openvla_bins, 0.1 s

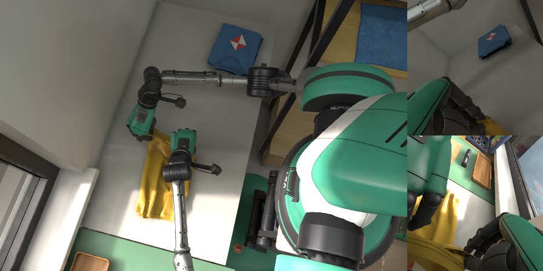R -181 -2 1103, 0 34 94, -46 84 -30, 0, tips 17 37 125, 25 52 126, 5 51 126, -12 47 122, -28 49 109. L -42 31 1090, 2 17 99, -8 98 -17, 0, tips 14 -36 124, 21 -51 126, 3 -45 125, -12 -47 121, -27 -49 109. Base. Camera 1199, 0 -33 -94

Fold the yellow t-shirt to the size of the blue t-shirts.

125 138 123 129 128 129 0 128 128 128 128 128 128 128 128 128 128 128 128 128 128 128 126 138 123 131 129 128 0 128 128 128 128 128 128 128 128 128 128 128 128 128 128 128 128 128 128
